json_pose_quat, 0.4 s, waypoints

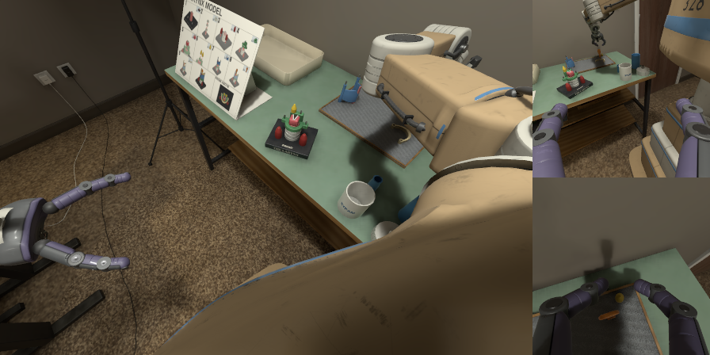R 258 -833 110, -13 -70 -71, -98 18 0, 29, tips 0 -23 146, 0 23 146. L 315 89 242, -24 -93 -28, -96 26 -4, 126, tips 0 75 146, 0 -74 147. Base. Camera 80 -38 567, 46 -28 -84, -53 -85 0
{"right": {"position": [0.258, -0.833, 0.110], "rotation": [0.293, 0.591, -0.710, 0.246], "gripper": 0.029, "thumb": [0.000, -0.023, 0.146], "index": [0.000, 0.023, 0.146]}, "left": {"position": [0.315, 0.089, 0.242], "rotation": [0.467, 0.476, -0.642, 0.379], "gripper": 0.126, "thumb": [0.000, 0.075, 0.146], "index": [0.000, -0.074, 0.147]}, "base": [0.000, 0.000, 0.000]}

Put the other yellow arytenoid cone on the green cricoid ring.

{"right": {"position": [0.259, -0.833, 0.024]}, "left": {"position": [0.315, 0.089, 0.241], "rotation": [0.468, 0.476, -0.642, 0.378]}}
